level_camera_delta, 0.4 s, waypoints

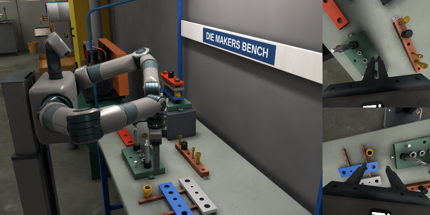R -35 696 1162, 0 100 1, 0 -1 100, 75. L -52 715 1404, 1 100 0, 100 -1 -3, 11. Base. Camera 832, -1 36 93, 100 2 0

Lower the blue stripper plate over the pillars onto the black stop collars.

R537533448499576500500 L394500487500498501489 B500500500
